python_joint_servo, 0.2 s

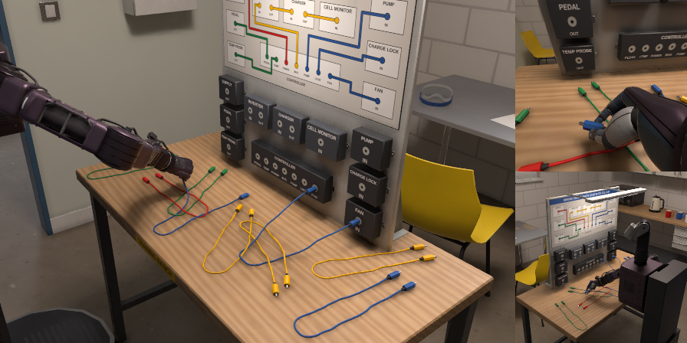R joints 57 53 -94 102 10 -36 132, 528 -141 852, 22 60 -77, 90 -43 -7, 2, tips 13 28 104, 14 48 106, 6 38 53, -8 36 47, -18 35 43. Torso joints 711. Base. Camera -129 -1417 1568, 54 71 -45, 80 -60 0
arm.servo_j([0.994, 0.924, -1.633, 1.782, 0.171, -0.632, 2.299])
arm.gripper.move(0.002)
arm.move_thumb(0.013, 0.028, 0.104)
arm.move_index(0.014, 0.048, 0.106)
arm.move_middle(0.006, 0.038, 0.053)
arm.move_ring(-0.008, 0.036, 0.047)
arm.move_little(-0.018, 0.035, 0.043)
torso.move(0.711)
base.move(0.000, 0.000, 0.000)

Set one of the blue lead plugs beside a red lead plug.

arm.servo_j([0.933, 0.951, -1.653, 1.799, 0.050, -0.444, 2.204])
arm.gripper.move(0.000)
arm.move_thumb(0.016, 0.051, 0.095)
arm.move_index(0.018, 0.026, 0.095)
arm.move_middle(0.006, 0.037, 0.053)
arm.move_ring(-0.008, 0.035, 0.047)
